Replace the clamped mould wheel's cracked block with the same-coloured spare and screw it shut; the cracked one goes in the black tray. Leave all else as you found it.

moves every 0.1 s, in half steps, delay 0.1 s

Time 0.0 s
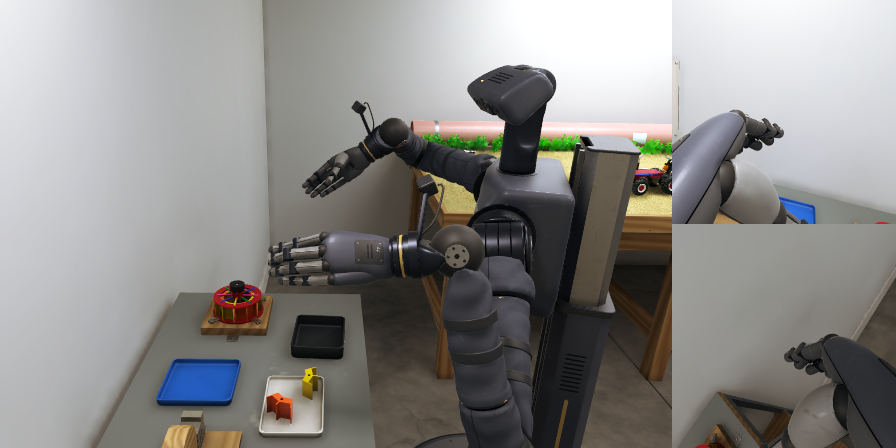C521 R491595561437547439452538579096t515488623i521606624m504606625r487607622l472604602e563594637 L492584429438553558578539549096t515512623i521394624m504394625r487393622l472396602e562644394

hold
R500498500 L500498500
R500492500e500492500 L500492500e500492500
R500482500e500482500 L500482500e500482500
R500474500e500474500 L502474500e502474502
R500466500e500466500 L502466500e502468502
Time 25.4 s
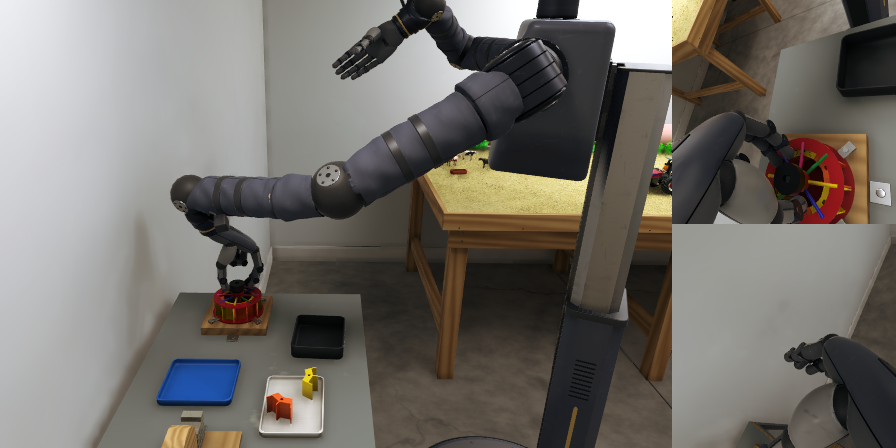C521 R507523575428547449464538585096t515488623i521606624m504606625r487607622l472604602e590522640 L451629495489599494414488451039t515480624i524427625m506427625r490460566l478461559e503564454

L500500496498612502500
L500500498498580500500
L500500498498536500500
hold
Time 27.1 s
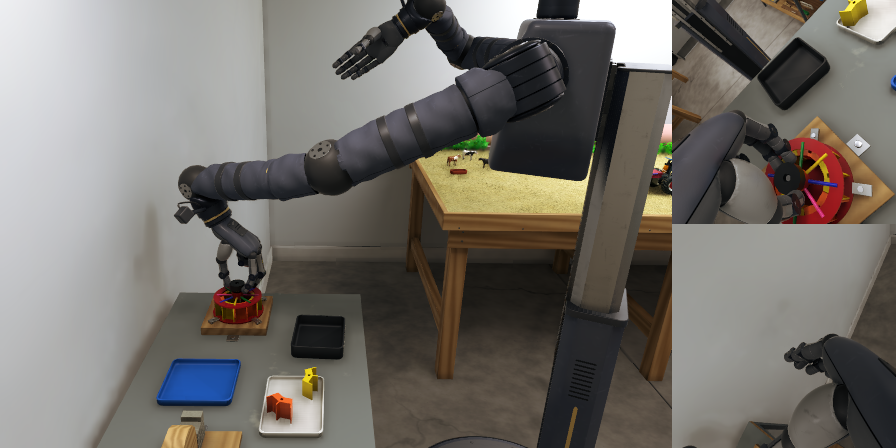C521 R507523575428547449464538585096t515488623i521606624m504606625r487607622l472604602e590522640 L451629494487599502402487516025t515474624i524434625m506434625r490460564l479461558e499558467

L500500502500404500500t502485496i499506498m500505498r500500497
L500498502502390500500t503483495i498508498m500506498r500500497l500500498
L500500502502386500500t503482495m499507498r500500497l500500498e526538415
L500500502502386500500t504479494i498510498m499508497r500500497l500500498
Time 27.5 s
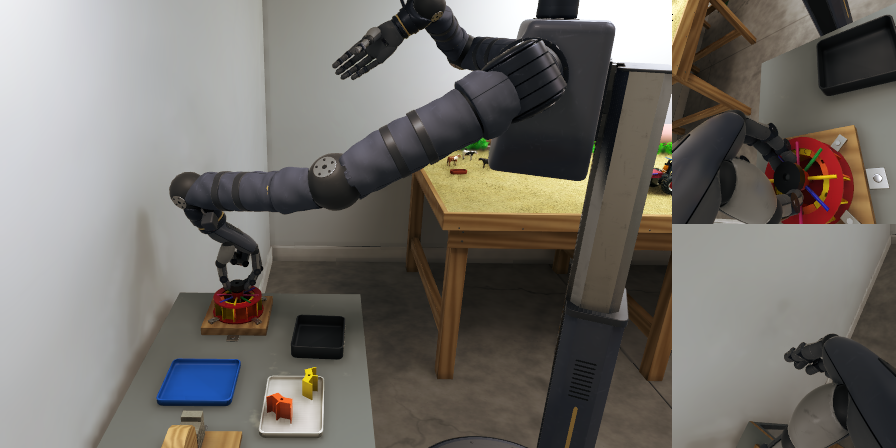C521 R507523575428547449464538585096t515488623i521606624m504606625r487607622l472604602e590522640 L451629494489599493415487449024t514473624i524434625m506434624r490460561l479460555e501562459

L500498502502386500500t504477493i498512497m499510497l500499498
L498500502502386500500r500499497l500499498
L498500502500386502500l500499498
L498500502500388502500m500509496l500499498
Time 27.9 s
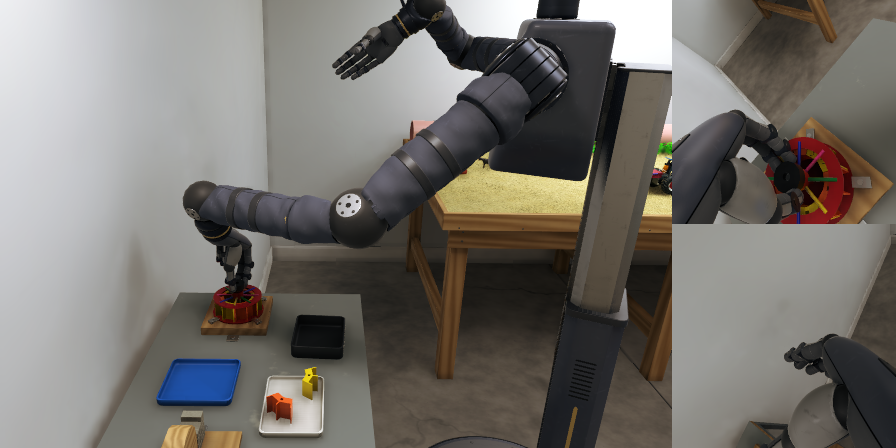C521 R507523575428547449464538585096t515488623i521606624m504606625r487607622l472604602e590522640 L451629494498599488483488402023t515472624i523434625m505435624r490459558l478459553e510571441

L498500502502392500500
L498500502502392500500r499499499e554542485
L498500500500390500500
L498498500500388500500m500507497r499498499e547546523
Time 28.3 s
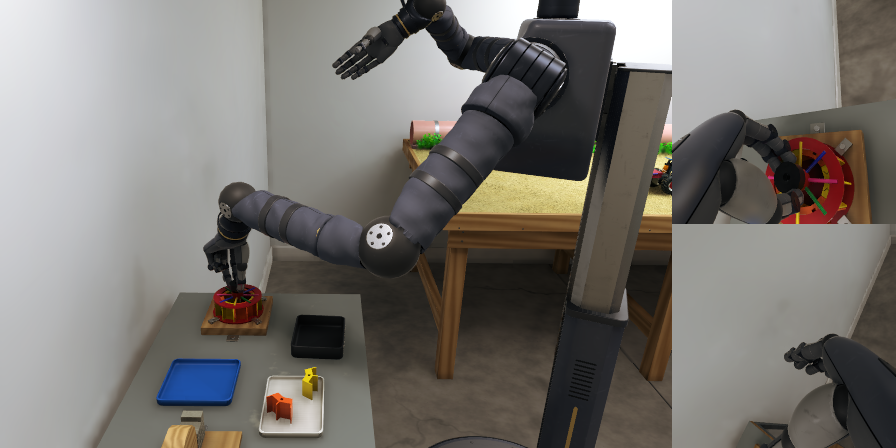C521 R507523575428547449464538585096t515488623i521606624m504606625r487607622l472604602e590522640 L451629494508599490560488421023t515473624i523434625m505435624r490458556l478458551e522579432

L498500500500388500500
L498500500500386500500
L498498500498386500500t503478493i499511497
L498498498498384500500
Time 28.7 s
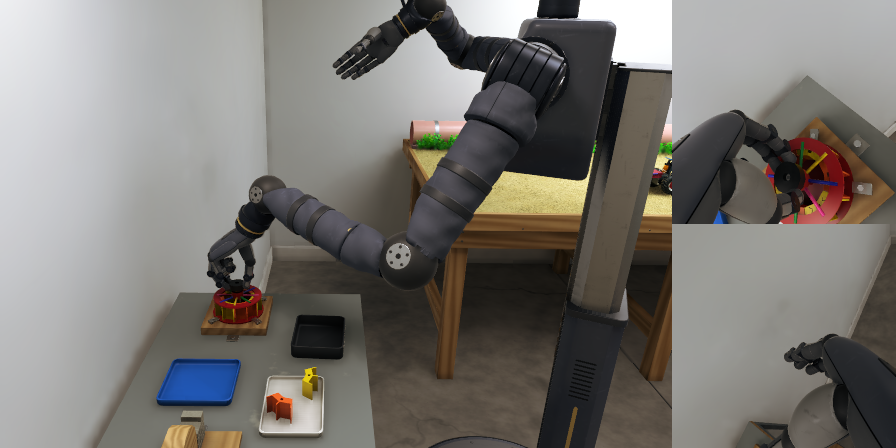C521 R507523575428547449464538585096t515488623i521606624m504606625r487607622l472604602e590522640 L451629494512599500599488492023t515473624i523434625m505435624r490457556l478458551e530588440

L500498498498384500500
L500498498498386498500e484500594
L500498498500386498500
L500498498500386498500t503479494e468474593
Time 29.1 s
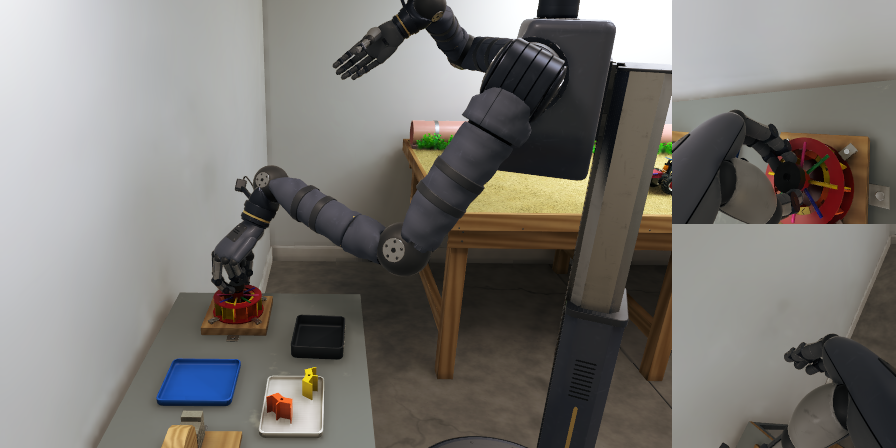C521 R507523575428547449464538585096t515488623i521606624m504606625r487607622l472604602e590522640 L451629494508599509571488569023t514473624i524435625m505435624r490457556l478458551e531592459

L500498498498386498500
L502498500498384498500t504480494i498510497m500506498
L502498500500392498500i498508497m500505498
L502498502500434498500t505481494
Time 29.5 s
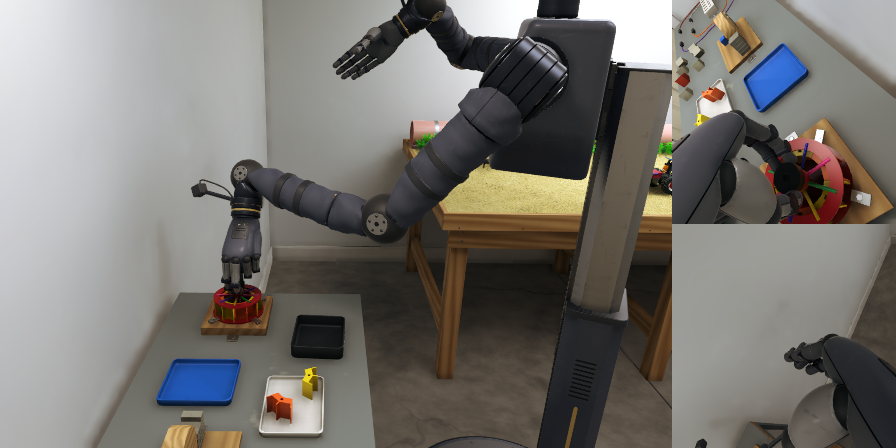C521 R507523575428547449464538585096t515488623i521606624m504606625r487607622l472604602e590522640 L451629494498599513494487599023t513473624i524435625m505435624r490457556l478458551e525586478

hold
L502498500500496498500t505479493i499510497m500507498
Lt505477492i499512496m500508497
hold
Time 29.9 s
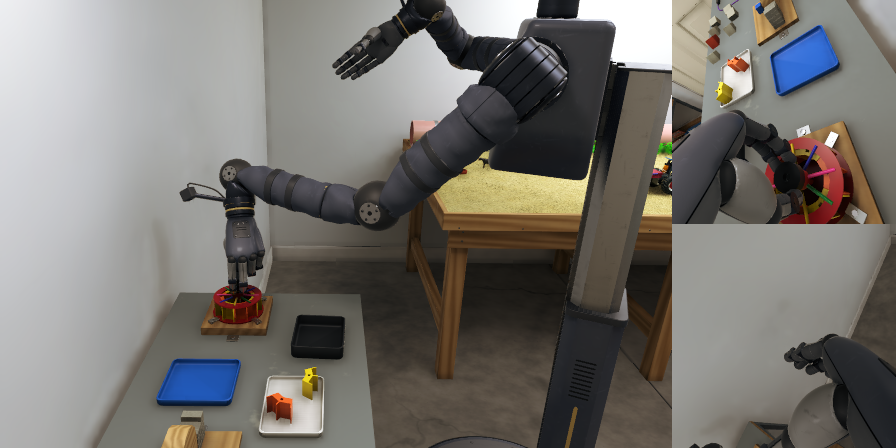C521 R507523575428547449464538585096t515488623i521606624m504606625r487607622l472604602e590522640 L451629494496599512475487596023t514473624i524434625m505435624r490457556l478458551e521581484

Lt504482495i498509498m500506498
Lt501494499i499503500m500502500
L500498498t500501500i500499500m500499500
Lt500502500i500498500m500498500
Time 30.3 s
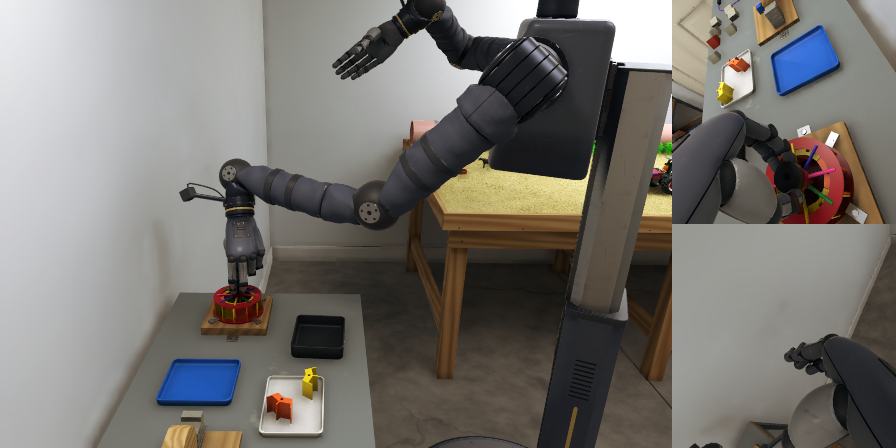C521 R507523575428547449464538585096t515488623i521606624m504606625r487607622l472604602e590522640 L451629494496599512475488596024t514473624i524434625m505435624r490457556l478458551e521581484

Lt500503500i500497500m500496500
Lt500503500i500496500m500495500
Lt501505500i500495500m500495501r500502504l501502502
Lm501496501r500501504l500501503
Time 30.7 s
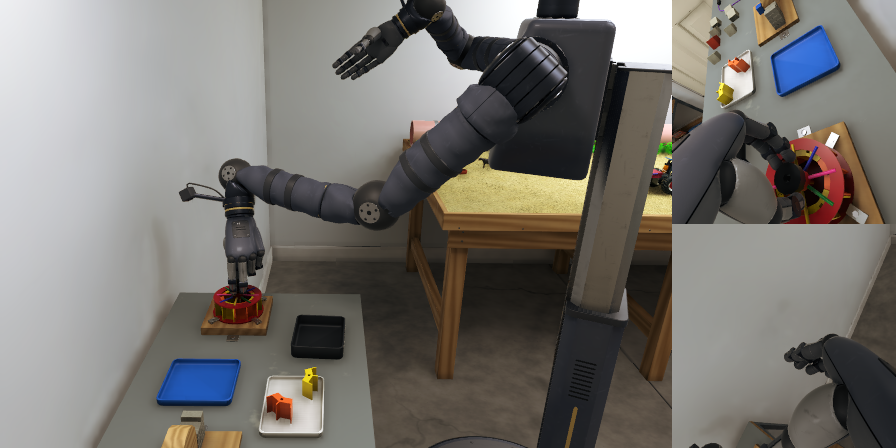C521 R507523575428547449464538585096t515488623i521606624m504606625r487607622l472604602e590522640 L451629494497599512475488596032t514477624i524430625m505430624r490457556l478458551e521581484

Li500497500r500502507l501502506
Lm501498500
L500500500500508500500r500500504l500500503
L498500500500548500500r500500502l500500502
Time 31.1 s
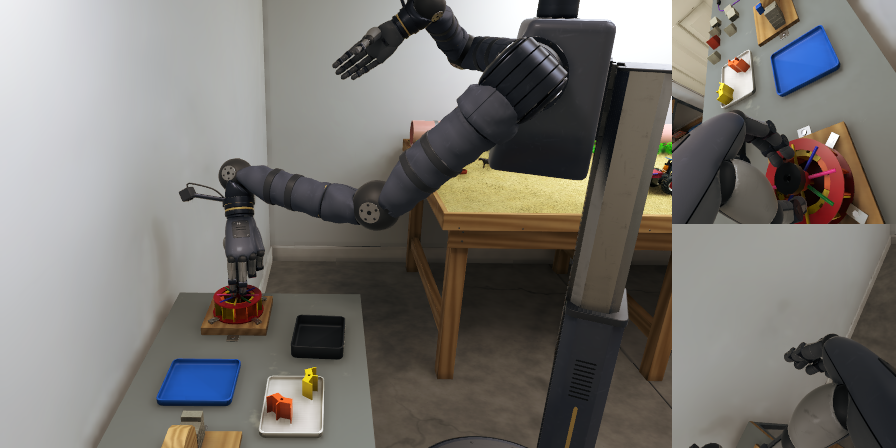C521 R507523575428547449464538585096t515488623i521606624m504606625r487607622l472604602e590522640 L451629494497599512476488596039t515480624i524426625m506427625r490459563l479461557e521581484

L498500500500590500500r500500502l500500502e531542439
L500500500500610500500
L500500500500612500500
L498500502500614500500r500500501
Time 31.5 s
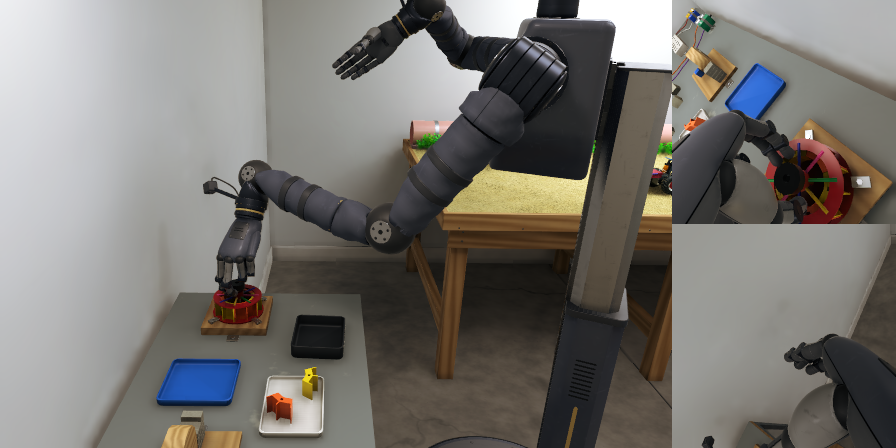C521 R507523575428547449464538585096t515488623i521606624m504606625r487607622l472604602e590522640 L451629494505599511540488591039t515481624i524426625m506426625r490459565l478461559e527588473

L498500502500614500500e518514402
L498500502500614500500
L498500502500612500500
L500500502502612500500
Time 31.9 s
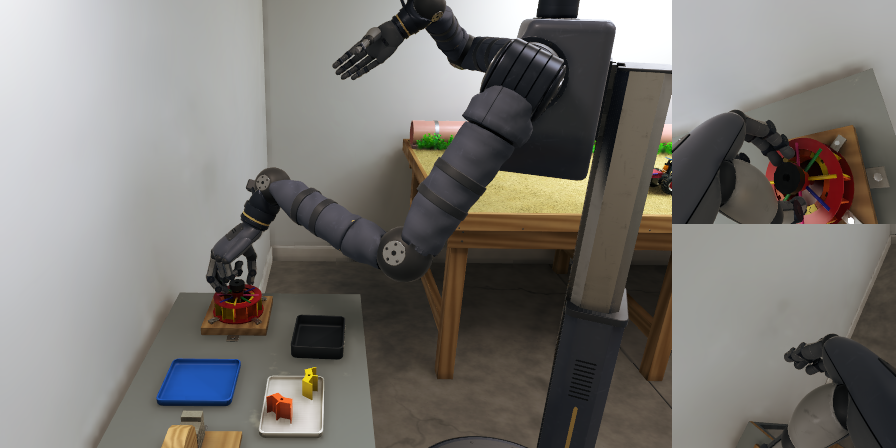C521 R507523575428547449464538585096t515488623i521606624m504606625r487607622l472604602e590522640 L451629494512599503595488529039t515481624i524426625m506426625r490459566l478461559e531592452

L500500502502614500500
L500498502502614500500
L498498502502612500500
L498498500502610500500
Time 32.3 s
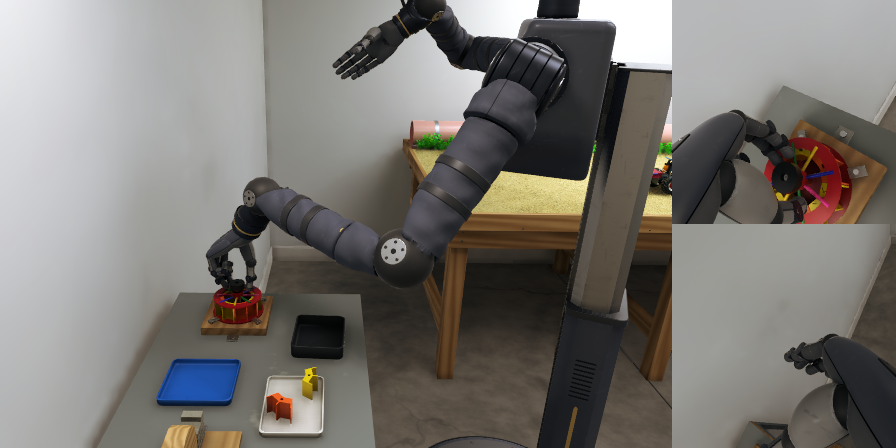C521 R507523575428547449464538585096t515488623i521606624m504606625r487607622l472604602e590522640 L452629495511599492584487447039t515481624i524426625m506426625r490459566l478461559e528585435

L498498498502608500500
L498498500502606500500
L500498500500606498500
L502498500500610498500
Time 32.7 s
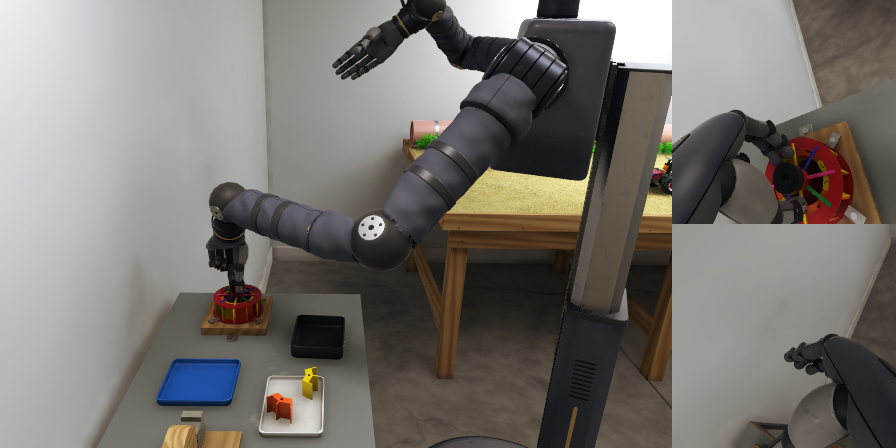C521 R507523575428547449464538585096t515488623i521606624m504606625r487607622l472604602e590522640 L451629495502599487519487403039t515481624i524426625m506426625r490459566l478461559e519576433

L500498500502612500500
L500498500502614500500
L502498500500614500500
L502498498498614500500
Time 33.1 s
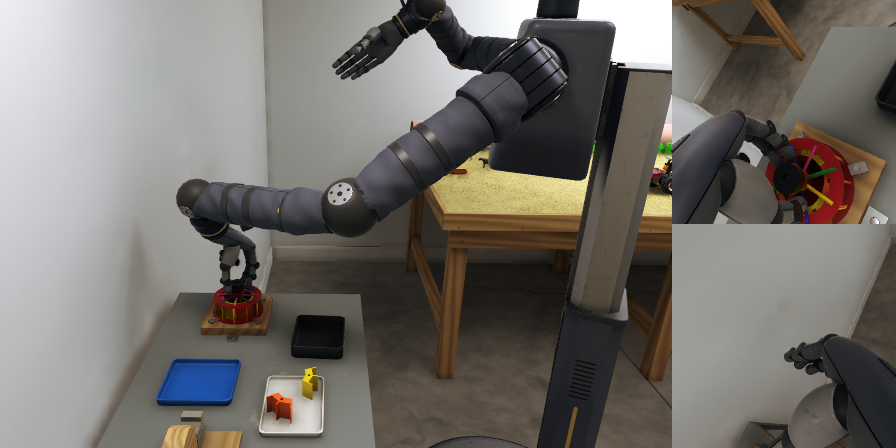C521 R507523575428547449464538585096t515488623i521606624m504606625r487607622l472604602e590522640 L451629495493599491440488421039t515481624i524426625m506426625r490459566l478461559e507568446

L502498498498614500500
L500498496498614500500
L500498496498612500500
L500498498500576500500
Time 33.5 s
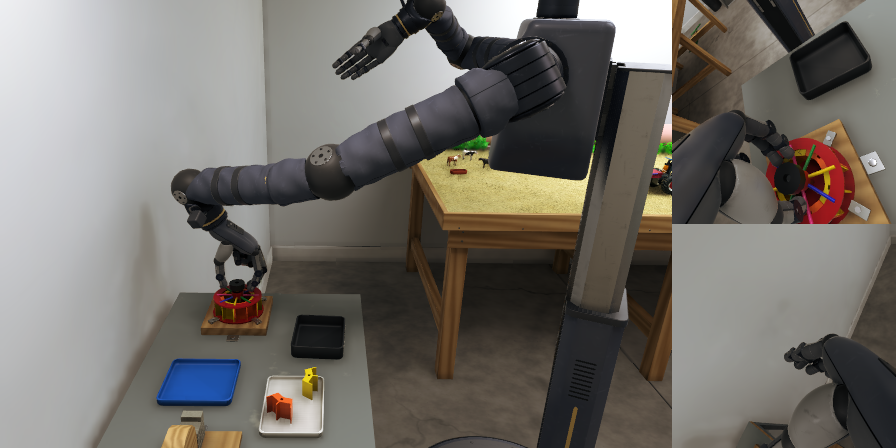C521 R507523575428547449464538585096t515488623i521606624m504606625r487607622l472604602e590522640 L451629494488599499401488493039t515481624i524426625m506426625r490459566l478461559e500559463

L500500500500530500500
hold
L500500498
hold
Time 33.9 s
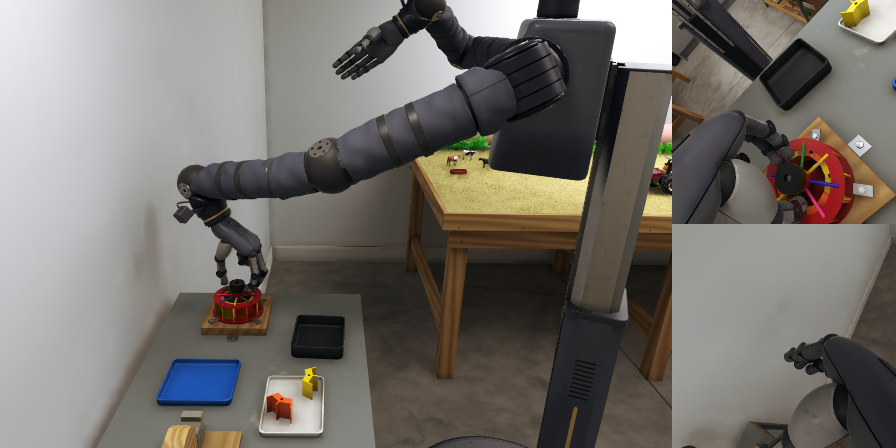C521 R507523575428547449464538585096t515488623i521606624m504606625r487607622l472604602e590522640 L451629494488599502402488516039t515481624i524426625m506426625r490459566l478461559e499558468

Lt500498500i500502500m500502500
Lt500490500i500505500m500505500
Lt500495500
Lt500496500i500505500m500505500
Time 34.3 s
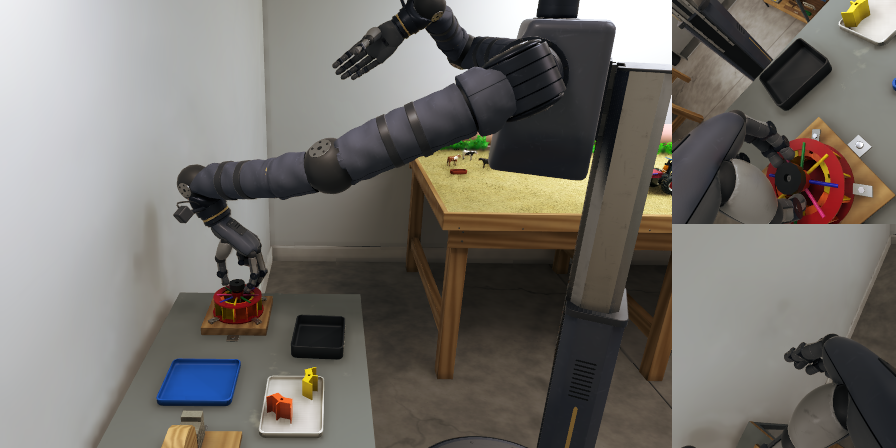C521 R507523575428547449464538585096t515488623i521606624m504606625r487607622l472604602e590522640 L451629494488599502402488516032t515476624i524429625m506429625r490459566l478461559e499558467

Lt500501500i500505500m500505500
Lt500499500i499500500m499500500
Lt501493498i499501499m500501499r500500499
Lt501485497i499504499m500504498r500500497l501500498
L500500500500498500500t501484496i500506499m500506498
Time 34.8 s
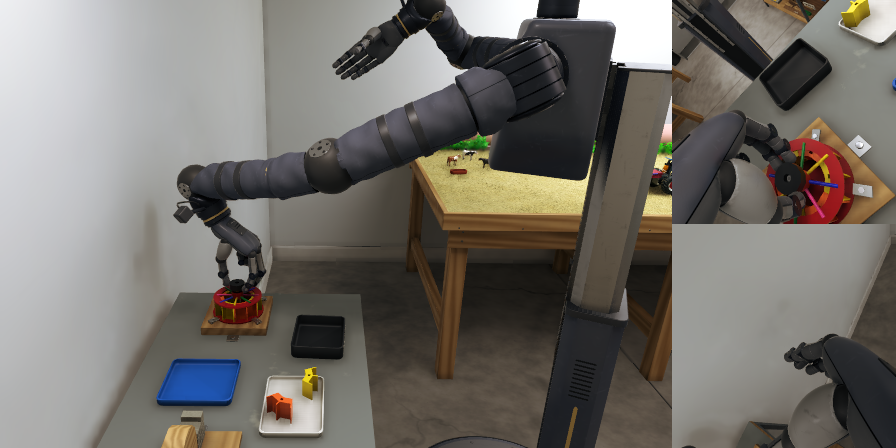C521 R507523575428547449464538585096t515488623i521606624m504606625r487607622l472604602e590522640 L451629494488599502402488516028t515475624i523433625m506432625r490459566l478461559e499558467

L502500502500462500500i500506499r500500497l501499497
L502500502500418502500t501484496i499507498m500507498r500500497
L502500502500394502500t502482495i499507498l501500498
L500500502500386500500r500500497l500500498
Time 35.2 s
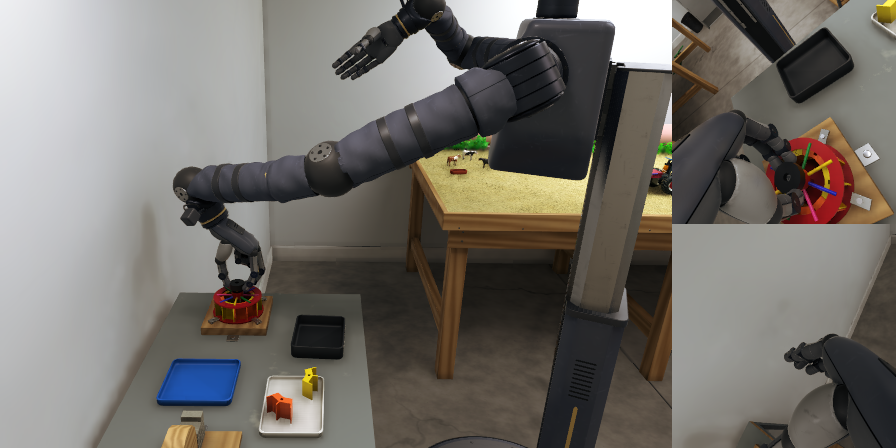C521 R507523575428547449464538585096t515488623i521606624m504606625r487607622l472604602e590522640 L451629494487599498402487487024t515473624i524434625m506434624r490459562l479460556e500559464

L498500502502386500500l500500498e532542415
L498500502502386500500r500499497l500500498
L498500502502386502500
L498502502500386502500m499507497r500499497l500499498
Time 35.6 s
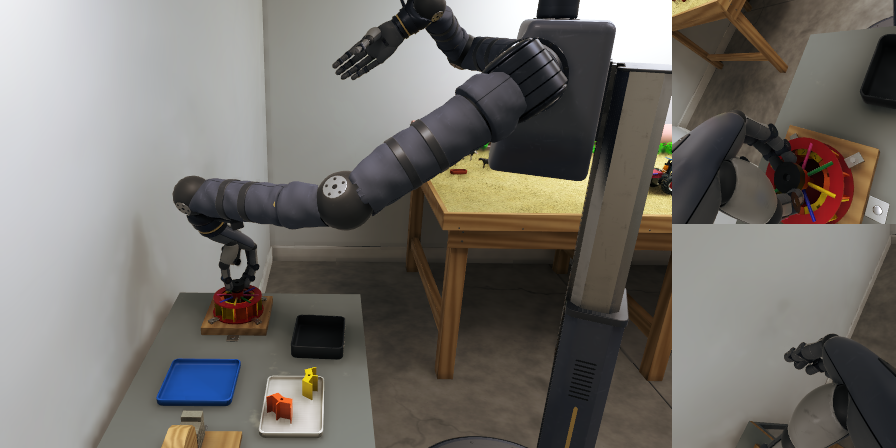C521 R507523575428547449464538585096t515488623i521606624m504606625r487607622l472604602e590522640 L451629494493599489445487417024t515473624i524434625m507434625r490459559l479460554e506568447

L498500502500386502500
L496500500502390500500
L496502500502392500500t503482495r500499499l500499499
L496500500500392502500
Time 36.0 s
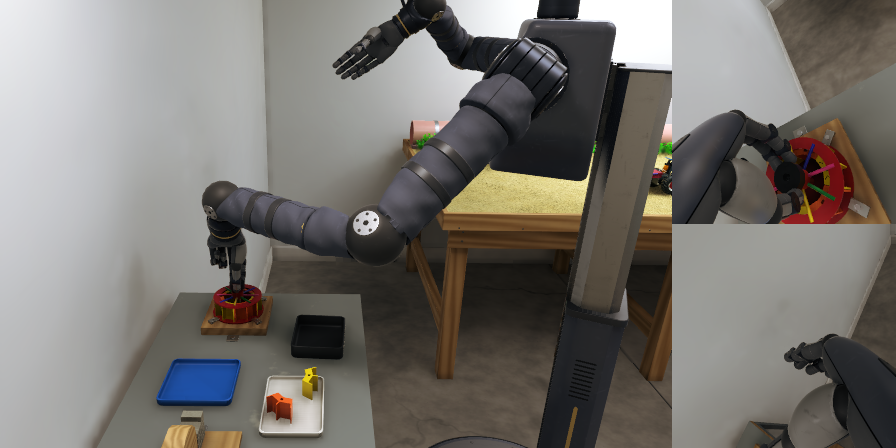C521 R507523575428547449464538585096t515488623i521606624m504606625r487607622l472604602e590522640 L451629494503599487525487404024t515473624i524434625m506434624r490458557l478459552e518576433

L498500500500390502500
L498500500502388500500
L498500498502386500500
L498500498500384500500
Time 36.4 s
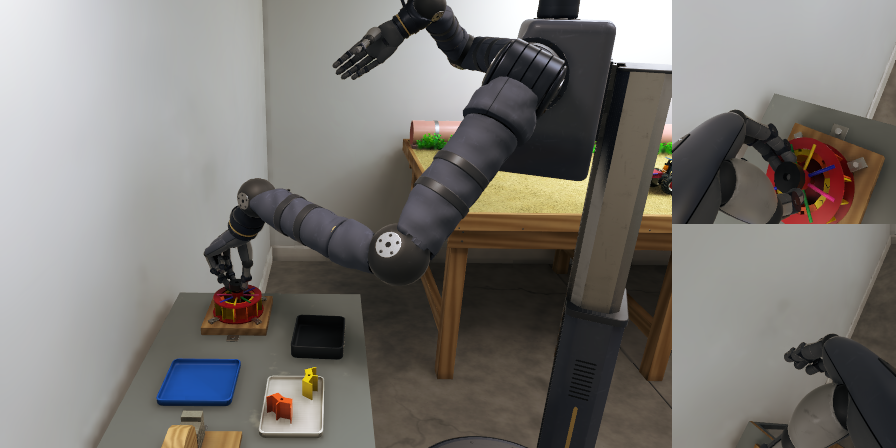C521 R507523575428547449464538585096t515488623i521606624m504606625r487607622l472604602e590522640 L451629494511599494587488453024t515473624i524434625m506434624r490458556l478458551e526583432

L498500498498384500500
L498500498498386500500
L498500498498386498500
L500500498500384498500
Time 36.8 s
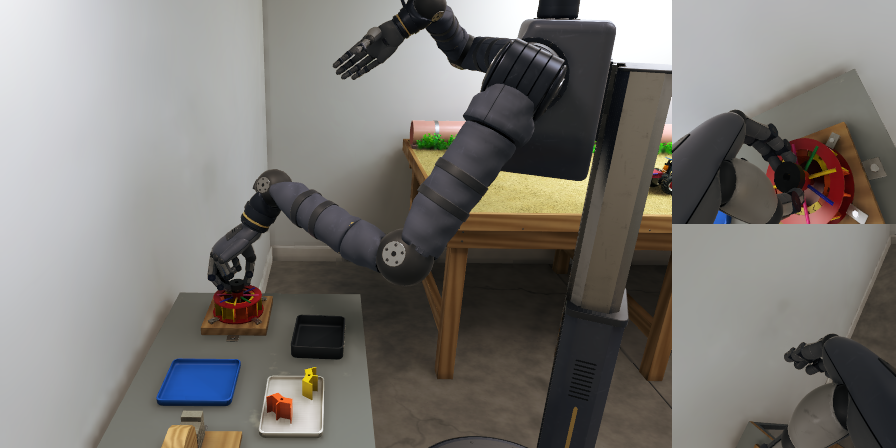C521 R507523575428547449464538585096t515488623i521606624m504606625r487607622l472604602e590522640 L451629494511599505593488535024t516473624i524434625m506434624r490458556l478458551e530591449

L500500498500384500500
L502498498498386498500
L502494498498386498500
L502494498500386498500
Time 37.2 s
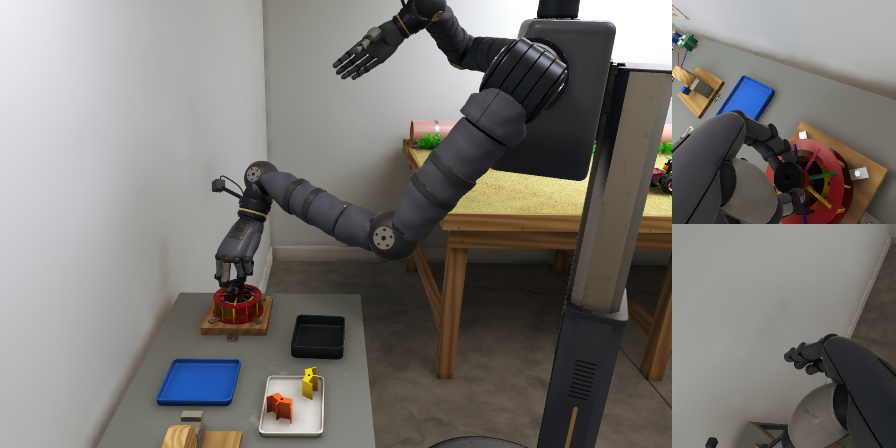C521 R507523575428547449464538585096t515488623i521606624m504606625r487607622l472604602e590522640 L451629494503599512534487593024t516473624i524435625m506434624r490458556l478458551e527589471

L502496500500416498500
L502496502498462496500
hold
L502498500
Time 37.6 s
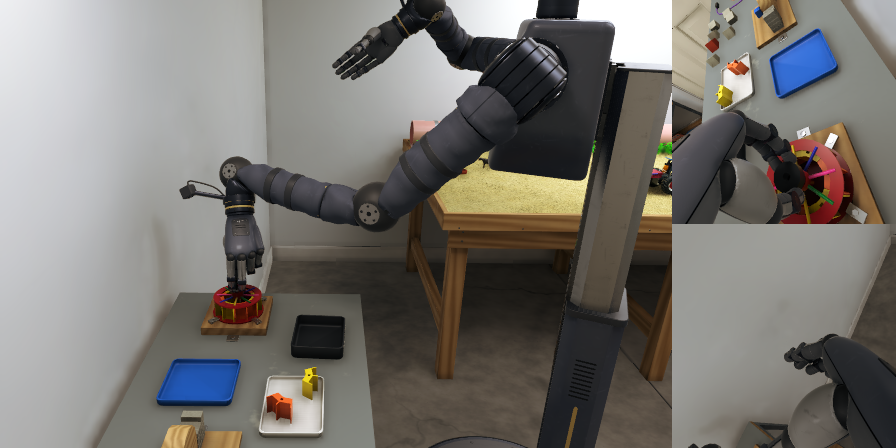C521 R507523575428547449464538585096t515488623i521606624m504606625r487607622l472604602e590522640 L451628494496599511476488596023t516472624i524435625m506434624r490458556l478458551e521581483

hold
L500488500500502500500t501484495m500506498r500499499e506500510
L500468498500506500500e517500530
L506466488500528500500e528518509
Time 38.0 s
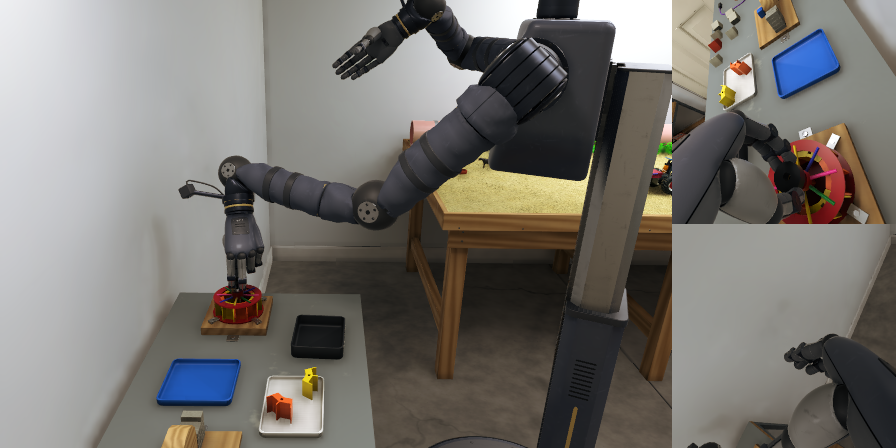C521 R507523575428547449464538585096t515488623i521606624m504606625r487607622l472604602e590522640 L451627494497599511476488596023t516472624i524434625m506434624r490457556l478458551e521581484

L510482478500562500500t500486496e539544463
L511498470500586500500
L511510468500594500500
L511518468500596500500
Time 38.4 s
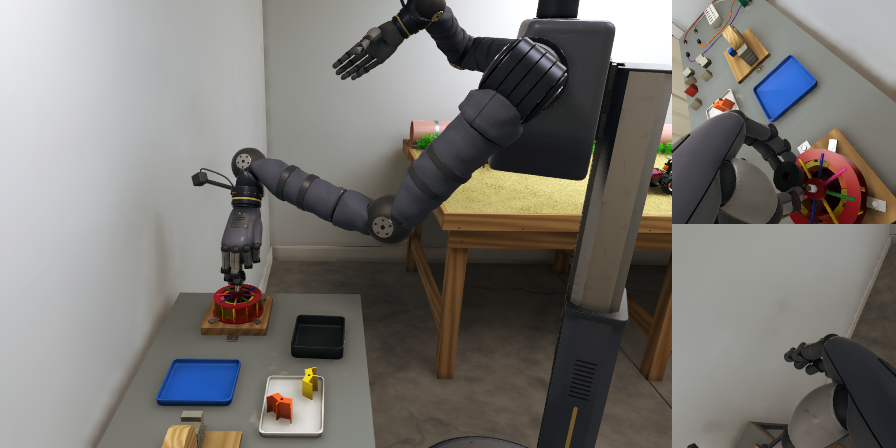C521 R507523575428547449464538585096t515488623i521606624m504606625r487607622l472604602e590522640 L453622490502599512516488598023t516471624i524434625m506433624r490457555l478458551e529589479

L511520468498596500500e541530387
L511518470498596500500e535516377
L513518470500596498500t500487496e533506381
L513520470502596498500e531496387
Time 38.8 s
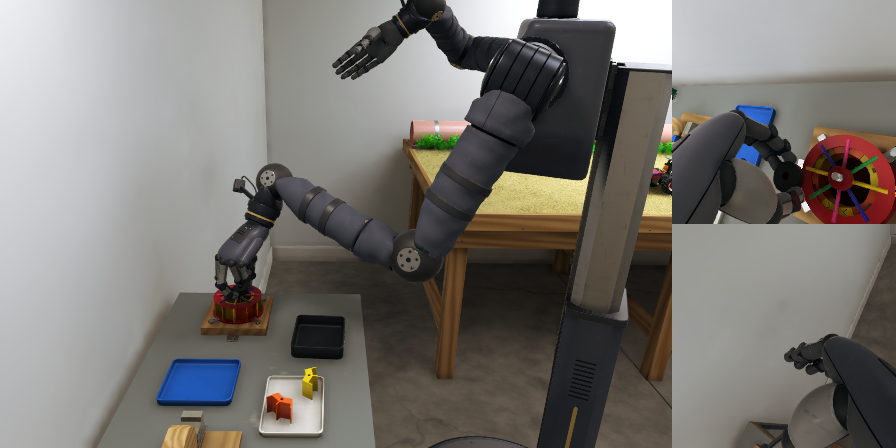C521 R507523575428547449464538585096t515488623i521606624m504606625r487607622l472604602e590522640 L455626483509599507577489563023t516471624i524434625m506433624r490457555l478458551e538595455

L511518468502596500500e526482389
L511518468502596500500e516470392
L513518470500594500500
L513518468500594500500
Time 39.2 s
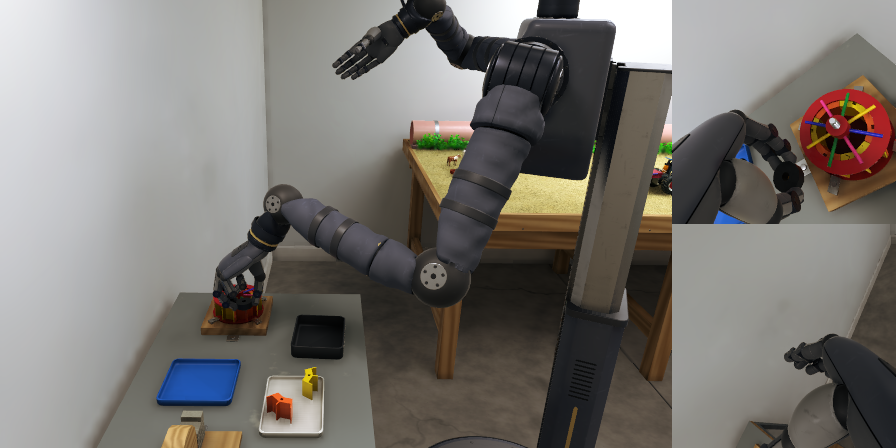C521 R507523575428547449464538585096t515488623i521606624m504606625r487607622l472604602e590522640 L458630476512599499599488495023t516472624i524434625m506433624r490457555l478458551e543592432

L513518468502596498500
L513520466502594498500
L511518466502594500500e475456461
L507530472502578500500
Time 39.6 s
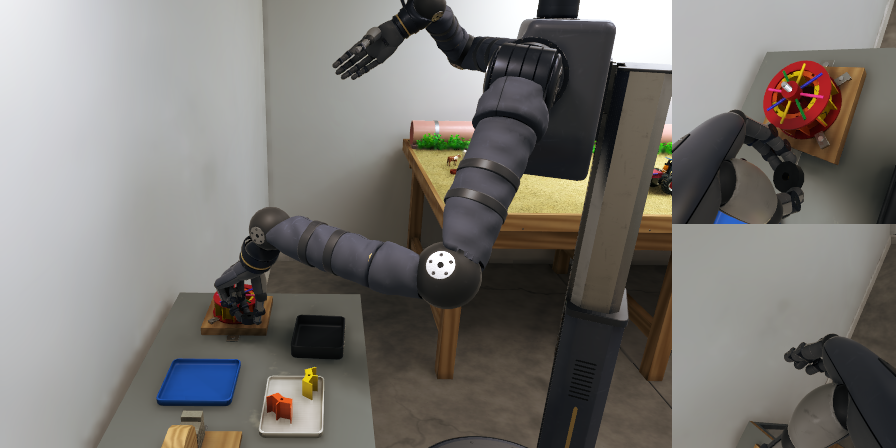C521 R507523575428547449464538585096t515488623i521606624m504606625r487607622l472604602e590522640 L462634469509599490571487431023t516472624i524434625m506433624r490457555l478458551e540581414

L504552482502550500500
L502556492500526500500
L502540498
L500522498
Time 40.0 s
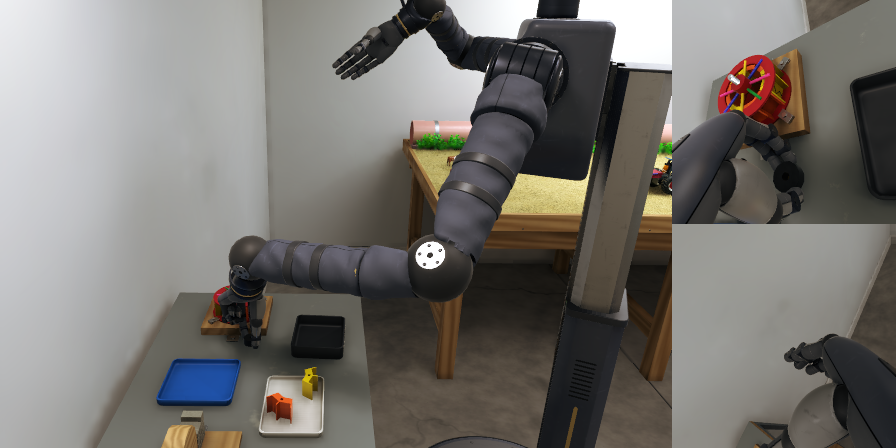C521 R507523575428547449464538585096t515488623i521606624m504606625r487607622l472604602e590522640 L463644465504599488537488408023t516472624i524434625m506433624r490457555l478458551e537579414

hold
hold
hold
Lt499488496m501506498
